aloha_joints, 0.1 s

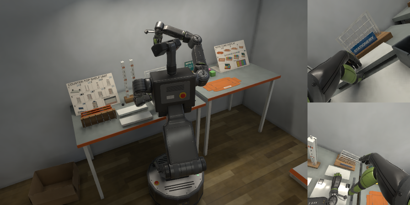R joints 124 10 -79 76 -96 100 -115, 492 14 1242, 0 0 -100, 100 0 0, 96, tips 15 -12 123, 21 106 124, 4 106 125, -13 107 122, -28 104 102. L joints 41 5 -74 82 -25 -84 86, 553 -14 769, 46 11 -88, -86 -21 -47, 23, tips 15 -28 125, 21 -66 125, 4 -66 125, -12 -67 122, -27 -69 109. Torso joints 380. Base. Camera -1220 292 1798, 84 -10 -53, -17 -98 -7
[0.718, 0.083, -1.286, 1.430, -0.428, -1.472, 1.505, 0.24, 0.015, -0.028, 0.125, 0.021, -0.066, 0.125, 0.004, -0.066, 0.125, -0.012, -0.067, 0.122, -0.027, -0.069, 0.109, 2.160, 0.173, -1.375, 1.320, -1.673, 1.738, -2.008, 1.00, 0.015, -0.012, 0.123, 0.021, 0.106, 0.124, 0.004, 0.106, 0.125, -0.013, 0.107, 0.122, -0.028, 0.104, 0.102, 0.380, 0.000, 0.000, 0.000]

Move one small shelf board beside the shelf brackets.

[0.717, 0.083, -1.287, 1.430, -0.430, -1.472, 1.507, 0.15, 0.015, -0.033, 0.125, 0.021, -0.061, 0.125, 0.004, -0.061, 0.125, -0.012, -0.062, 0.122, -0.027, -0.064, 0.109, 2.160, 0.173, -1.375, 1.320, -1.673, 1.738, -2.008, 1.00, 0.015, -0.012, 0.123, 0.021, 0.106, 0.124, 0.004, 0.106, 0.125, -0.013, 0.107, 0.122, -0.028, 0.104, 0.102, 0.380, 0.000, 0.000, 0.000]
